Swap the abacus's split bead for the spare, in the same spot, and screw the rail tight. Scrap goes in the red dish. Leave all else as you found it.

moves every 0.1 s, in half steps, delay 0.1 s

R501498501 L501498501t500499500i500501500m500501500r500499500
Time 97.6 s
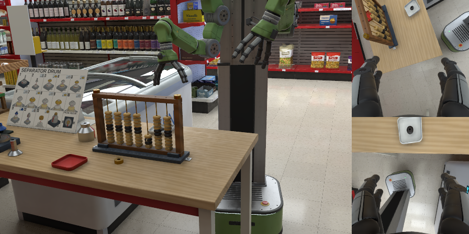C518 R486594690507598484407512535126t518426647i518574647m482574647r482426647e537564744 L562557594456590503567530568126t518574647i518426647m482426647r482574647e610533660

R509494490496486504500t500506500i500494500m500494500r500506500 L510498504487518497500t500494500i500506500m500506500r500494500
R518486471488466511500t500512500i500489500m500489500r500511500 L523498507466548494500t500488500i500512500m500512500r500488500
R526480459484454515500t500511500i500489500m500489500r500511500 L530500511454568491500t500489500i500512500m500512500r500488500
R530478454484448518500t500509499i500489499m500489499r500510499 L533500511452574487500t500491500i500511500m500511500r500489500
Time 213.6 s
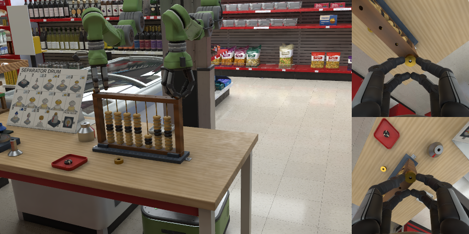C518 R421578604500600500484500599020t518483646i518519646m482506643r482494643e436537677 L496579565500600500596500527020t518518646i518482646m482494642r482507642e520526638

R492500488500622500500 L483498507500622500500
R488500489500622500500t501512496i500487496 L485498511499622501500
R485498492500622500500 L487498515499622501500
R483498495500622500500 L490498518499622499500
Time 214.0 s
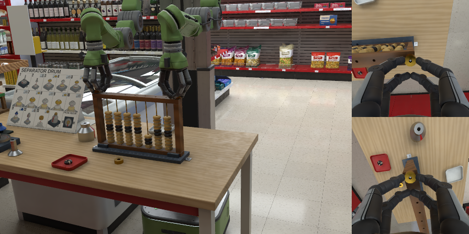C518 R420579600500600500567500574020t518482646i518518646m482506643r482494643e435539673 L492579565499600500581501442020t518518646i518482646m482494642r482507642e518521639

R482500500500624500500e492498491 L493500520499622499500e496498507
R482500505500624500500e494496498 L497498521500622500500e501510508
R482500511500622500500 L500498521500622500500
R484500512500622500500e494504500 L504500520500622500500e502504510
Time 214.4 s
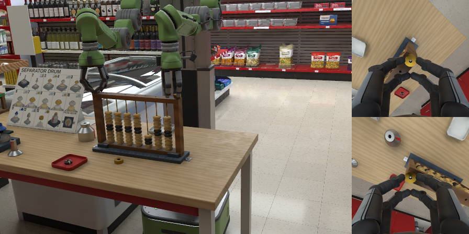C518 R416578599500600501600500494020t519483646i518519647m482506643r482494643e433539671 L490579569500600500505500400020t518518646i518482646m482494642r482507642e518520641

R485500516500622500500 L510498519500622500500e505502510
R490500520500622500500e494508500 L512498516500622500500e506504508
R491500522500622500500i500485495e499504501 L514500515500622500500e507500507
R497500524500622500500 L516498512500622500500e507498507
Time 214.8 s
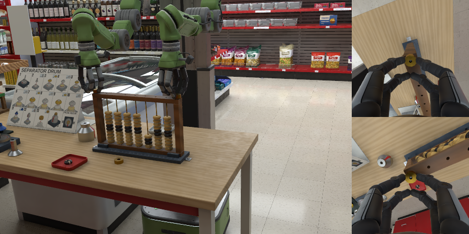C518 R413579601500600500558500418020t519484646i518519647m482506643r482494643e431541672 L492579572500600500425500433020t518518646i518482646m482494642r482507642e519521645

R502500525499622501500e501510514 L517498507500624500500e507500501
R504500522500622500500 L519500503500624500500e507504495
R508500521500622500500 L517500499500622500500e507496495
R509500516500594500500t500505498i500492497m500498499r500502499 L513500498500596500500t500496499i500508498m500501500r500499500
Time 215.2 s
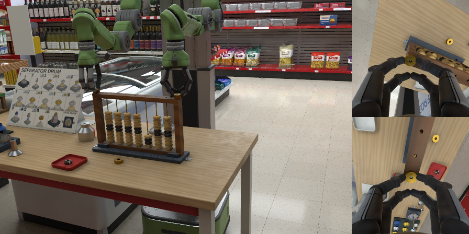C518 R413579605500600500472500404020t519484646i518520647m482506643r482494643e431543675 L495579573500600500401500517020t518518646i518482646m482494642r482507642e521522646

R505500510500548500500t499500500i500500501m500499500r500501500 L506498500500548500500t500501500i500500501m500501500r500499500
R502500504t500499500i500501500m500501500r500499500 Li500499500m500499500r500501500
Rt500498500i500501500m500502500r500498500e501474501 L500500503t500502500i500499500m500498500r500502500
Rt501498500i500502500m500503500r500497500e501472501 L500500503500500500500t500502500i500498499m500497500r500503500
